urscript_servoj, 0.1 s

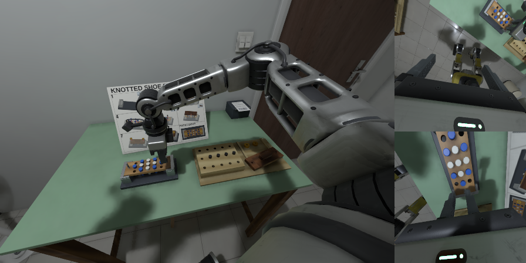R joints 103 28 -112 99 -81 73 -2, 442 -100 105, 1 0 -100, 94 -35 1, 25. L joints 153 40 -110 107 -39 100 -117, 304 156 407, 0 0 -100, 0 -100 0, 110. Torso joints 387. Base. Head -31 39. Camera 114 -44 471, 67 -40 -63, -52 -86 0
servoj([1.8036, 0.4930, -1.9578, 1.7340, -1.4132, 1.2680, -0.0390]) # right
rq_move(198) # right
servoj([2.6771, 0.7033, -1.9220, 1.8721, -0.6811, 1.7404, -2.0465]) # left
rq_move(0) # left
set_torso([0.387])
set_base([0.000, 0.000, 0.0000])
set_head([-0.5412, 0.6815])

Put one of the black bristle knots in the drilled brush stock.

servoj([1.8582, 0.6923, -2.0291, 1.8745, -1.4377, 1.2513, -0.1067]) # right
servoj([2.6786, 0.7010, -1.9209, 1.8673, -0.6795, 1.7444, -2.0473]) # left
set_torso([0.386])
set_base([0.000, 0.000, -0.0001])
